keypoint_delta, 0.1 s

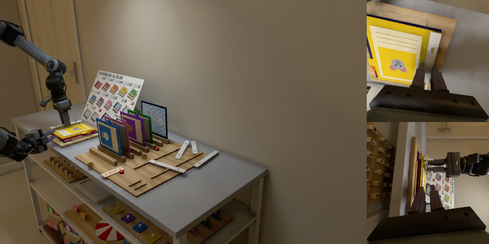R -606 503 1246, 25 6 97, -18 -98 11, 16. L -603 505 1409, 8 100 6, -71 2 70, 19. Base. Camera 555, 0 34 94, 100 1 0

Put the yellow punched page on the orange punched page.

R500500500 L500505499503499497496500504 B500500500
